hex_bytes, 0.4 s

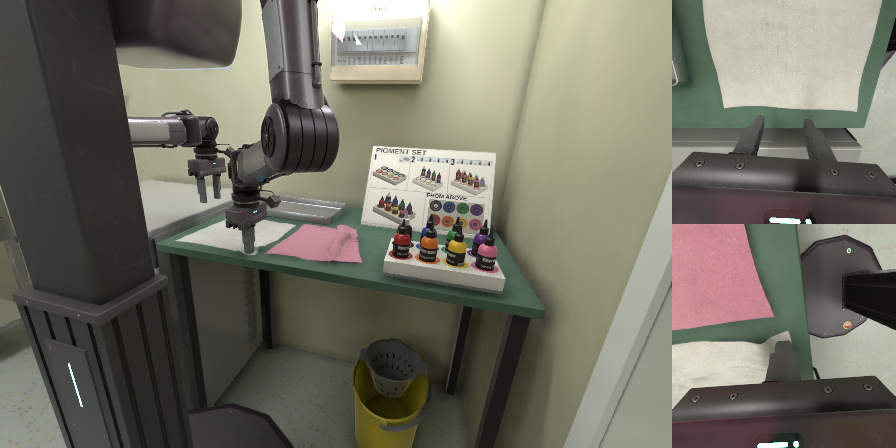R -220 329 743, 0 100 1, -37 1 -93, 0. L -390 241 937, 0 100 0, -37 0 -93, 49. Base. Camera 343, 1 32 95, 100 -4 0

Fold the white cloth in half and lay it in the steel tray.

7FE815780800800800FFF7FC80A83E7FE81F8008DD800800800
